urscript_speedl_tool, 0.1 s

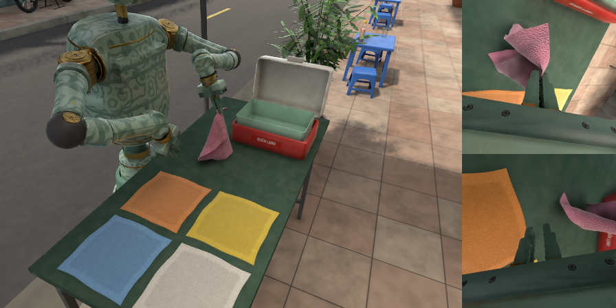R -200 706 979, 20 88 43, 37 -48 80, 15. L -37 615 1154, 31 94 -14, 85 -34 -40, 3. Base. Camera 854, 1 59 81, 100 -2 0

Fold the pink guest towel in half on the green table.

speedl(in_tool([0.000, 0.000, 0.000, 0.00, 0.00, 0.00]), a=5) # right
rq_move(220) # right
speedl(in_tool([0.010, 0.055, 0.097, 0.00, 0.00, 0.00]), a=5) # left
rq_move(248) # left
set_base([0.000, 0.000, 0.00])
